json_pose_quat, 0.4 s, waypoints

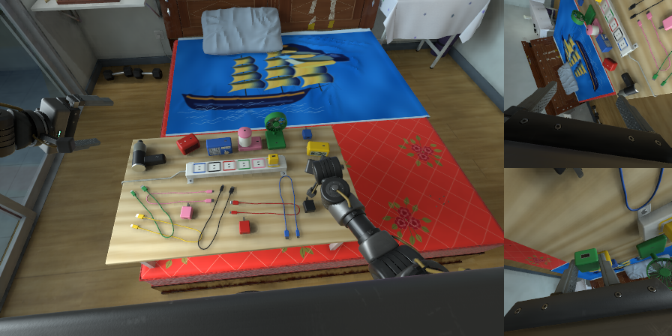R 591 -306 849, 54 -23 -81, 39 92 0, 37. L 573 327 1173, 66 -43 -62, -35 55 -76, 110. Base. Head -5 57. Camera 120 -7 1612, 55 -5 -84, -9 -100 0
{"right": {"position": [0.591, -0.306, 0.849], "rotation": [0.304, 0.187, 0.932, -0.062], "gripper": 0.037}, "left": {"position": [0.573, 0.327, 1.173], "rotation": [0.257, -0.314, 0.843, -0.354], "gripper": 0.110}, "base": [0.000, 0.000, 0.000], "head": [-0.092, 0.991]}

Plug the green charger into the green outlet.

{"right": {"position": [0.591, -0.306, 0.891], "rotation": [0.303, 0.187, 0.932, -0.063], "gripper": 0.026}, "left": {"position": [0.573, 0.328, 1.172]}}
